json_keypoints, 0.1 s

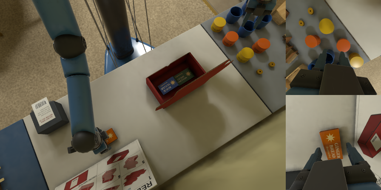R 543 -409 39, 0 0 -100, 100 1 0, 79. L 464 447 144, 21 -1 -98, -79 -59 -16, 40. Base. Camera 649 -235 804, -24 12 -96, 53 85 -3
{"right": {"points": [543.6, -409.1, 158.7, 494.0, -409.2, 38.8, 593.0, -408.4, 38.7]}, "left": {"points": [438.7, 447.9, 261.2, 439.7, 429.4, 138.9, 487.4, 464.5, 148.7]}, "base": [0.0, 0.0, 0.000]}

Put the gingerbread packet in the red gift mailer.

{"right": {"points": [542.4, -408.7, 138.4, 493.1, -408.9, 18.3, 592.2, -408.2, 18.5]}, "left": {"points": [438.5, 448.2, 261.1, 439.6, 429.7, 138.8, 487.2, 464.8, 148.6]}}
